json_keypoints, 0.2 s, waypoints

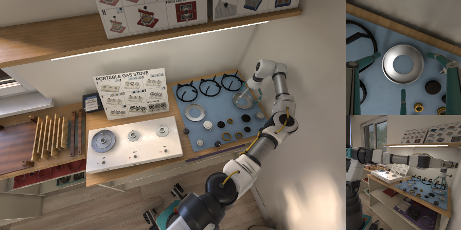R 319 -851 845, 0 0 -100, -83 56 0, 149, tips 0 -81 200, 70 41 199, -70 40 199. Base. Head -39 60. Camera 130 -55 1766, 38 -31 -87, -63 -77 0
{"arm": {"points": [318.9, -850.8, 965.0, 388.6, -898.8, 845.1, 249.1, -803.6, 844.9], "thumb": [0.0, -80.7, 199.6], "index": [69.9, 40.7, 199.1], "middle": [-70.1, 40.4, 199.2]}, "base": [0.0, 0.0, 0.000], "head": [-0.688, 1.051]}

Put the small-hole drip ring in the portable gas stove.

{"arm": {"points": [319.8, -851.3, 941.1, 389.7, -899.5, 821.3, 250.1, -804.1, 820.8], "thumb": [0.0, -80.3, 199.6], "index": [70.0, 40.6, 199.1], "middle": [-70.2, 40.4, 199.6]}}
